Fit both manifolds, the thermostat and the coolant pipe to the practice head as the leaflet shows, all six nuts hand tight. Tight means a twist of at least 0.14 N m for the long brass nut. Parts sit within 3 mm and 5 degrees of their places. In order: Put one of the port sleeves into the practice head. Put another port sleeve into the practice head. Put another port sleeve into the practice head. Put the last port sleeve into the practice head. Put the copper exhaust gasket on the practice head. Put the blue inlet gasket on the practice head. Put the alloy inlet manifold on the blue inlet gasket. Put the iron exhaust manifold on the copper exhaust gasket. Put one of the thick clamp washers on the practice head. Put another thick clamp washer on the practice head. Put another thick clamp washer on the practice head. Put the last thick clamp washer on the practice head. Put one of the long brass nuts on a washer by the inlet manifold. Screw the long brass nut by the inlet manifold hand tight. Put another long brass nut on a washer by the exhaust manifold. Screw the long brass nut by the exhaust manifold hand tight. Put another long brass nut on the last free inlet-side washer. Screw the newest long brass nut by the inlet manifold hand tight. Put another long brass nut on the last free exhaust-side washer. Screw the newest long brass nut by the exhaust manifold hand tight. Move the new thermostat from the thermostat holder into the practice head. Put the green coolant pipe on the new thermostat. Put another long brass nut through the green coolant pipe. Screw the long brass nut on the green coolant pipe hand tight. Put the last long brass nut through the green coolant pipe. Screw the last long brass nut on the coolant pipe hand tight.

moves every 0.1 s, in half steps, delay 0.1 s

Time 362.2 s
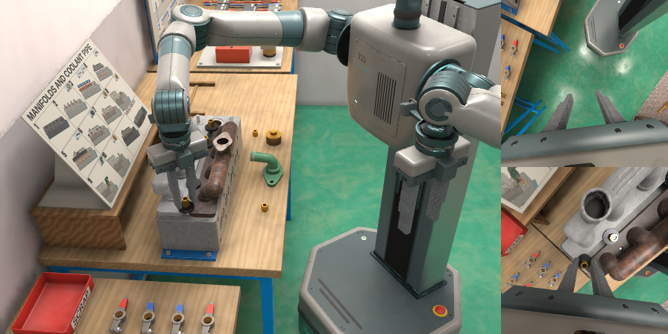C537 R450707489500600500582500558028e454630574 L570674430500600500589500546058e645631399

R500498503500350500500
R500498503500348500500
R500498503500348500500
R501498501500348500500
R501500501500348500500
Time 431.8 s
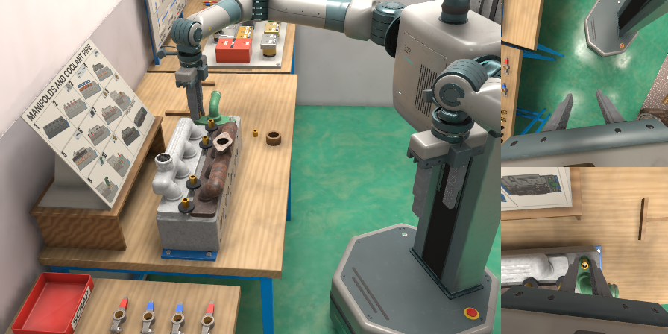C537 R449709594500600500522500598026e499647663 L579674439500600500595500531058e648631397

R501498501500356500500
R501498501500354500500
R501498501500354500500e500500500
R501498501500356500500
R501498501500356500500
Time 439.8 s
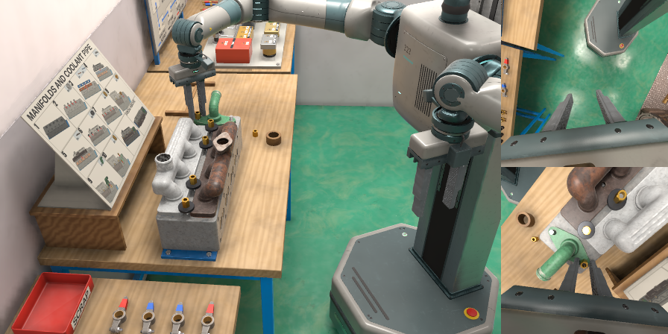C537 R449710594499600500420499440025e499648663 L579674439500600500595500531058e648631396

R501498501501350499500
R501498501501348499500
R501500501500348500500
R501500501500348500500
R501498501500356500475
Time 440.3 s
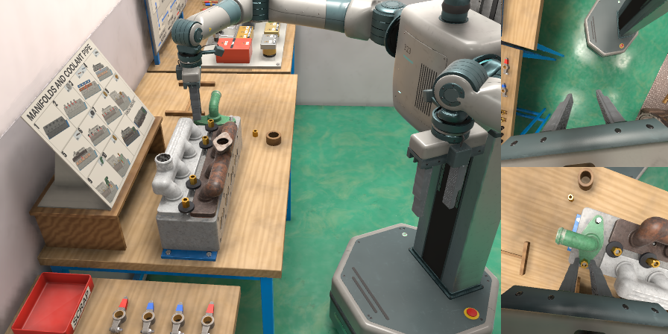C537 R449710594500600500515500401025e499648663 L579674439500600500595500531058e648631396

R501498501500396500500
R501498501500442500500
hold
R501498501500502500500
R501498501500544500500e498494496
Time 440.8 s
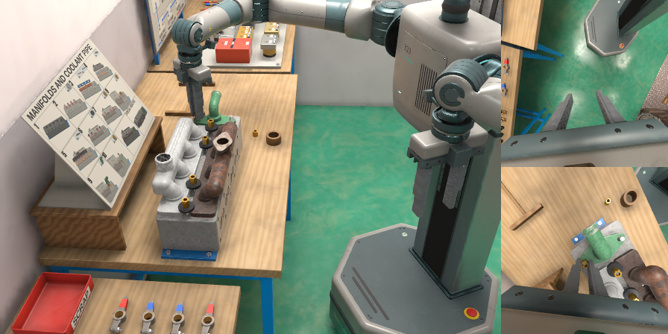C537 R449710594500600500565500424016e499649663 L579674439500600500595500531058e648631396

R501498501500590500500
R501498501500622500500
R501498501500638500500
R501498501500642500500
R501498501500644500500e498496496
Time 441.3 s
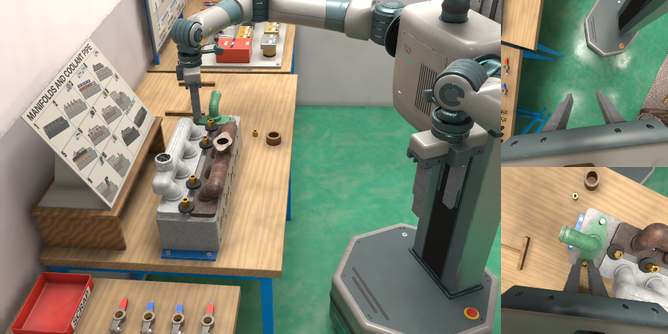C537 R449710595500600500502500400016e499649663 L579674439500600500595500531058e648631396

R501498501500644500500
R503498500500644500500
R503498500500644500500
R501498499500644500500
R501498499500646500500
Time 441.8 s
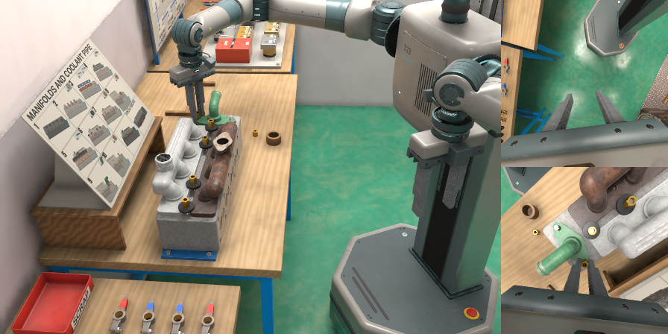C537 R449710595500600500416500446016e499648663 L579674440500600500595500531058e648631396

R501498499500646500500e498498496
R501498499500644500500
R500498500500644500500
R499498499500644500500
R499498499499644501500
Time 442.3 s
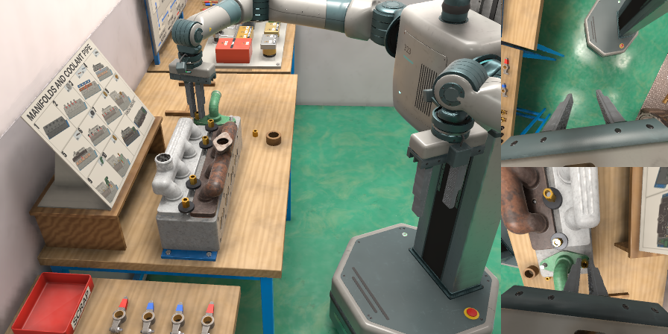C537 R449710595500600500411500545016e499648663 L579674440500600500595500531058e648631397

R499498499500646503500e497498494
R499498499500646503500
R497498500500646503500
R497498500500644503500
R497498500500644503500e498494496
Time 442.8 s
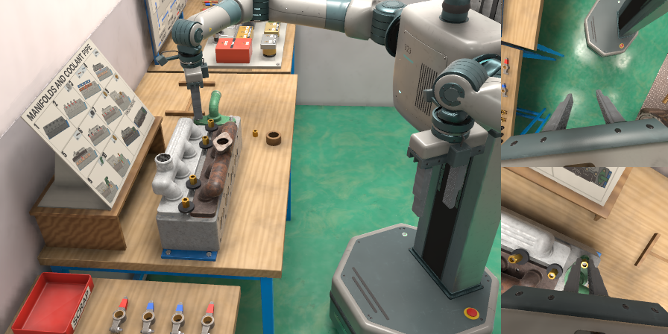C537 R449710595501600500493500600016e499648663 L579674440500600500595500531058e648631396

R497498500501644501500
R497498500501644501500
R499498501501644501500
R499498501501646501500
R499498501501646501500
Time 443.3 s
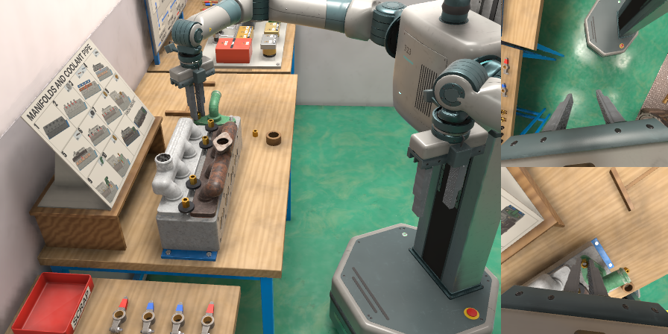C537 R449710594500600500581500558016e499648663 L579674439500600500595500531058e648631397

R499498501501644501500
R499498501501612501500
R500498503501568501500
Re498494496
R500498503
